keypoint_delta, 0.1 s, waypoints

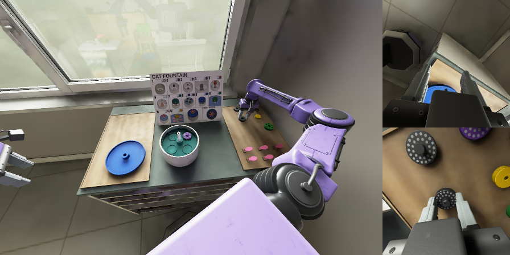R 331 580 575, -1 100 0, 100 1 -7, 37. L -550 416 154, 0 100 0, -52 0 86, 58. Base. Head -32 50. Camera 613, 0 77 64, 100 0 0

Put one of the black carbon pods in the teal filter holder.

R498501500502501500502500500 L500500499501501501500501500 B500500500
